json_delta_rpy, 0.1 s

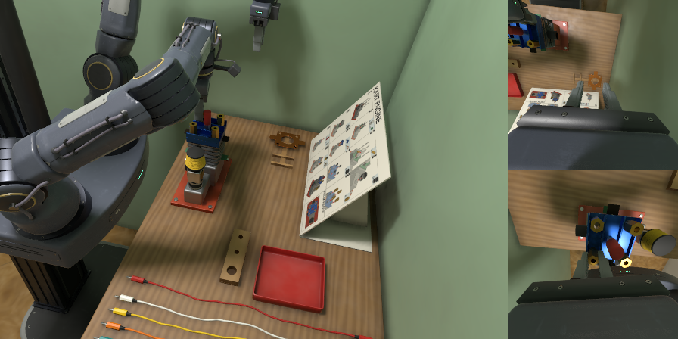R 300 197 1017, 0 0 -100, 18 -98 0, 17. L 415 380 1158, 0 0 -100, 0 100 0, 36. Base. Camera 543 -636 1623, -7 73 -68, 98 18 10

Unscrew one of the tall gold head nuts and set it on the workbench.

{"right": {"rotation": {"roll": 0.2, "pitch": -0.1, "yaw": 11.6}, "grip": 0.00}, "left": {"position": {"x": 0.4, "y": 0.0, "z": -0.1}}}
